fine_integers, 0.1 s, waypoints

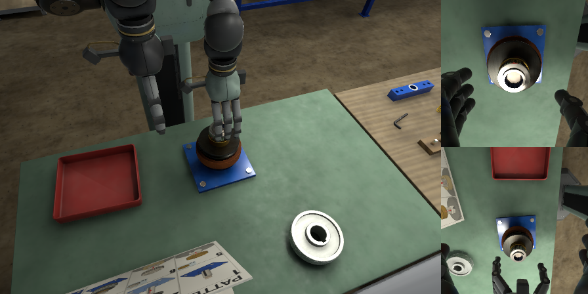R 404 -104 311, -1 -1 -100, -100 0 1, 126, tips 0 -93 133, 23 92 135, 0 92 135, -23 92 135. L 402 58 202, 1 1 -100, -99 11 -1, 110, tips 0 65 145, 23 -63 146, 0 -63 146, -23 -63 147. Base. Camera 855 -131 716, -56 24 -80, 35 94 4
40397,-10403,31137,22094,-22166,56,12610,0,-9291,13300,2303,9178,13480,0,9178,13480,-2303,9178,13480,40176,5763,20186,-20834,23310,89,11033,0,6486,14500,2303,-6336,14636,0,-6317,14641,-2303,-6264,14669,0,0,0

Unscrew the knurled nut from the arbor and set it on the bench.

40512,-10402,31077,21989,-22259,51,12610,0,-9316,13289,2303,9185,13471,0,9186,13470,-2303,9186,13470,40267,5794,19858,-20959,23209,93,10937,0,6366,14506,2303,-6194,14635,0,-6162,14645,-2303,-6168,14665,5,-21,-3
